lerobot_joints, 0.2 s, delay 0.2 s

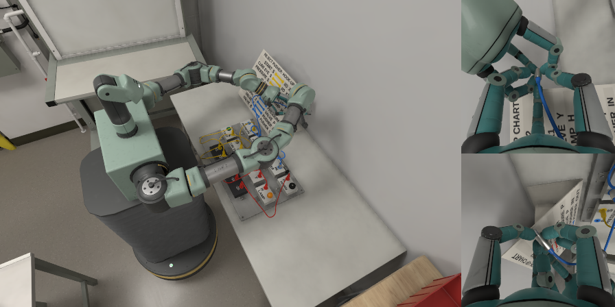R joints 93 7 -76 44 -118 85 54, 733 -9 206, 35 36 -86, -74 68 -2, 12, tips 0 -13 131, 14 7 131, -11 6 130. L joints 78 29 -72 84 -117 40 -135, 709 5 226, 60 -69 -40, -74 -30 -60, 29, tips 0 22 147, 20 -11 147, -20 -12 146. Torso joints 326. Base. Camera 110 -621 1044, 24 52 -82, 91 -42 0
{"right_j1.pos": 92.7, "right_j2.pos": 7.2, "right_j3.pos": -76.4, "right_j4.pos": 44.4, "right_j5.pos": -118.1, "right_j6.pos": 84.7, "right_j7.pos": 54.1, "right_grip.pos": 8, "right_thumb_x.pos": 0.0, "right_thumb_y.pos": -13.1, "right_thumb_z.pos": 130.7, "right_index_x.pos": 14.0, "right_index_y.pos": 7.4, "right_index_z.pos": 130.7, "right_middle_x.pos": -11.0, "right_middle_y.pos": 6.1, "right_middle_z.pos": 130.5, "left_j1.pos": 78.3, "left_j2.pos": 28.7, "left_j3.pos": -72.3, "left_j4.pos": 83.6, "left_j5.pos": -117.4, "left_j6.pos": 39.8, "left_j7.pos": -135.5, "left_grip.pos": 21, "left_thumb_x.pos": 0.0, "left_thumb_y.pos": 22.2, "left_thumb_z.pos": 146.7, "left_index_x.pos": 19.9, "left_index_y.pos": -10.9, "left_index_z.pos": 146.7, "left_middle_x.pos": -19.8, "left_middle_y.pos": -11.7, "left_middle_z.pos": 146.3, "t1.pos": 326.2, "forward.pos": 0.0, "left.pos": 0.0, "turn_left.pos": 0.0}

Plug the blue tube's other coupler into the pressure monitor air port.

{"right_j1.pos": 92.7, "right_j2.pos": 7.2, "right_j3.pos": -76.4, "right_j4.pos": 44.4, "right_j5.pos": -118.1, "right_j6.pos": 84.7, "right_j7.pos": 54.1, "right_grip.pos": 0, "right_thumb_x.pos": 1.0, "right_thumb_y.pos": -11.2, "right_thumb_z.pos": 128.7, "right_index_x.pos": 2.6, "right_index_y.pos": 1.6, "right_index_z.pos": 122.4, "right_middle_x.pos": -4.9, "right_middle_y.pos": 8.1, "right_middle_z.pos": 128.5, "left_j1.pos": 78.2, "left_j2.pos": 28.0, "left_j3.pos": -72.4, "left_j4.pos": 82.7, "left_j5.pos": -117.4, "left_j6.pos": 39.6, "left_j7.pos": -135.6, "left_grip.pos": 18, "left_thumb_x.pos": 0.0, "left_thumb_y.pos": 18.3, "left_thumb_z.pos": 146.5, "left_index_x.pos": 15.5, "left_index_y.pos": -9.2, "left_index_z.pos": 146.7, "left_middle_x.pos": -16.3, "left_middle_y.pos": -9.7, "left_middle_z.pos": 146.3, "t1.pos": 326.2, "forward.pos": 0.1, "left.pos": 0.1, "turn_left.pos": 0.0}
